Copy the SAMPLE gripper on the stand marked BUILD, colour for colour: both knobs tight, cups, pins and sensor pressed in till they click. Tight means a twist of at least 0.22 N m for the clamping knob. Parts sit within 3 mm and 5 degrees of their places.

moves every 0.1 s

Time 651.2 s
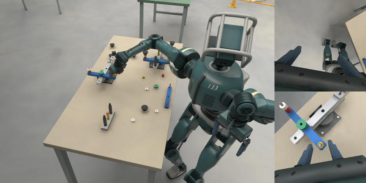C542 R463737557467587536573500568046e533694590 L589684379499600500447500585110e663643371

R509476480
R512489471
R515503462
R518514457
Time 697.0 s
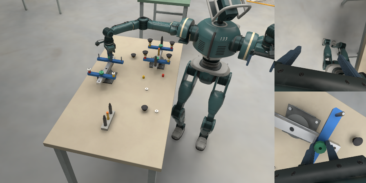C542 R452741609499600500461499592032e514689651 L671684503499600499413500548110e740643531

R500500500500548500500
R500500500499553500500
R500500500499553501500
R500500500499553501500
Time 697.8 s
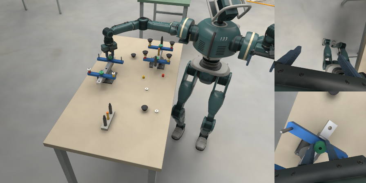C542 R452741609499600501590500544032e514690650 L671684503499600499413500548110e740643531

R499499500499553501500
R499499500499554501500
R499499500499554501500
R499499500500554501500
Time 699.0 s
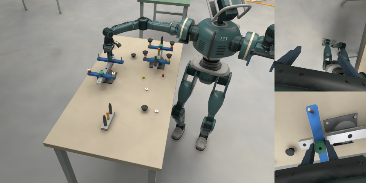C542 R452741609499600501468501405032e514690651 L671684503499600499412500548110e740643531

R499499500499554501500
R499499500499553501500
R499499500499554501500
R499499500499554501500
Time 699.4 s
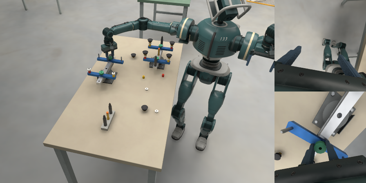C542 R452741609500600501411500455032e514690650 L671684503499600499413500548110e740643531

R499499500499554501500
R499499500500553501500
R499499500500553501500
R499499500500554502500
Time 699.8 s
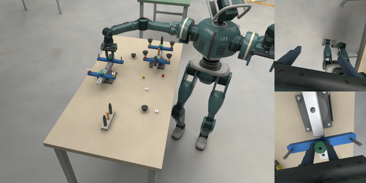C542 R452741609500600500402500522032e514690650 L671684503499600499413500548110e740643531

R499499500500542502500
R499499500500521501500
hold
hold
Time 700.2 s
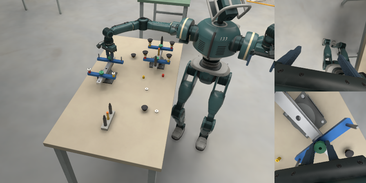C542 R452741609500600500424500565032e514690650 L671684503499600499413500548110e740643531

R499499500500500501514
hold
hold
hold
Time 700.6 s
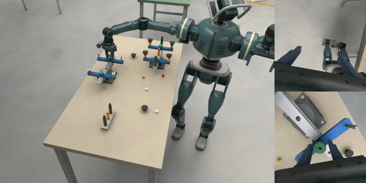C542 R451741609499600500424499565046e514690651 L671684503499600499413500548110e740643531

R501500500500496500500
R501500501501478500500
R500500501501458500500
R500500500501448499500
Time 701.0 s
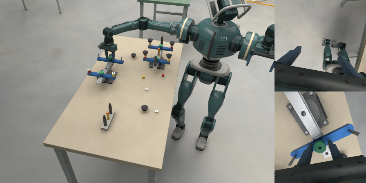C542 R452741609499600501412498547046e514690651 L671684503499600499413500548110e740643531

R500500499500447499500
R500500499500447499500
R500500501501446500500
R500500500501446500500
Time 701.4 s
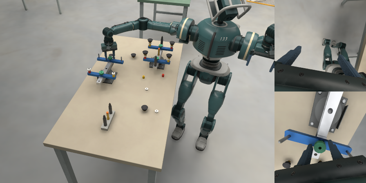C542 R452741609499600501407499462046e514690651 L671684503499600499413500548110e740643531

R500500500501447500500
R500500500500447499500
R500500500500446499500
R500500500501446500500
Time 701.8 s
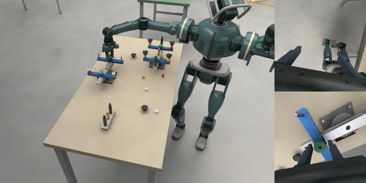C542 R452741609499600500461500408046e514690651 L671684503499600499413500548110e740643531

R500500500501447500500
R500500500501447500500
R500501500501446499500
R500500500501446499500
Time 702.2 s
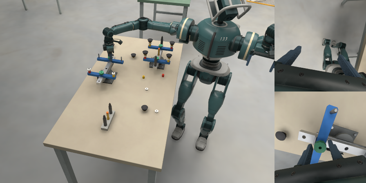C542 R452741609499600501528501404046e514690651 L671684503499600499413500548110e740643531

R500500500500447500500
R500500500500447500500
R500500501501446500500
R500500500501446500500
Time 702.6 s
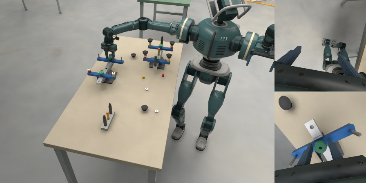C542 R452741609499600500592501460046e514690651 L671684503499600499413500548110e740643531

R500500500501447500500
R500500500501447499500
R500500500501446499500
R500500500501446500500
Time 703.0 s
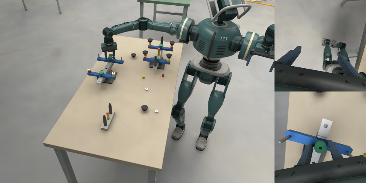C542 R452741609499600501593500537046e514690650 L671684503499600499413500548110e740643531

R500500500500446500500
R500500500500447500500
R500500500501447500500
R500500500501446500500
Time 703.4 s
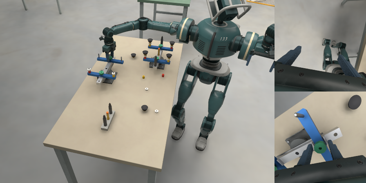C542 R452741609499600501540500592046e514690651 L671684503499600499413500548110e740643531

R500500500501446499500
R500500500501447499500
R500500500500450500500
R500500500500468500500
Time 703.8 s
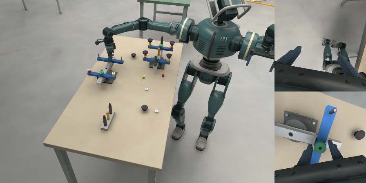C542 R452741609499600500465499594046e514690651 L671684503499600499413500548110e740643531

R500500500500488500500
hold
hold
R500499500500500500460
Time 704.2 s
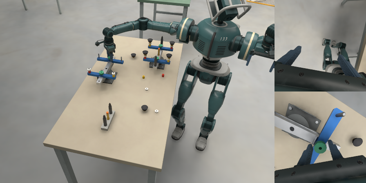C542 R452741609499600500455499589045e514690651 L671684503499600499413500548110e740643531

R500499500500500500460
R500500500500500500460
hold
R500501500500504500500
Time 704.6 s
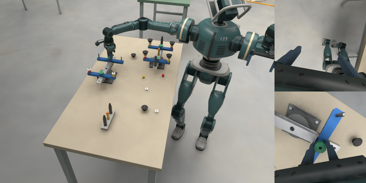C542 R452741609499600500456499590032e514690651 L671684503499600499413500548110e740643531

R500501500500522500500
R500501500500542500500
R500501500500552500500
R500501500499553500500
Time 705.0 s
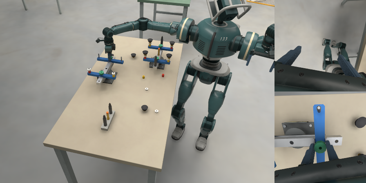C542 R452741609499600501504499600032e514691650 L671684503499600499413500548110e740643531

R500500500499553501500
R500500500499554501500
R500500500499554501500
R500500500499553500500
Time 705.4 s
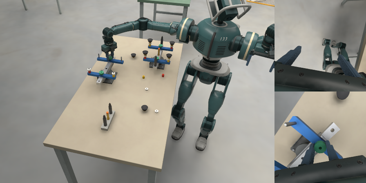C542 R452741609499600501580500561032e514691651 L671684503499600499413500548110e740643531

R500500500499553501500
R499500499499554501500
R499500499499554501500
R499500499499554501500
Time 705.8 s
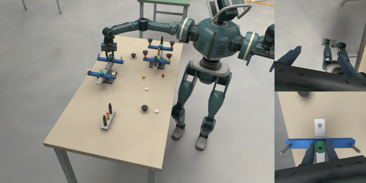C542 R452741609500600501599500487032e514691650 L671684503499600499413500548110e740643531

R499500500499554502500
R499500500499553502500
R499500500499553502500
R499500500500554502500
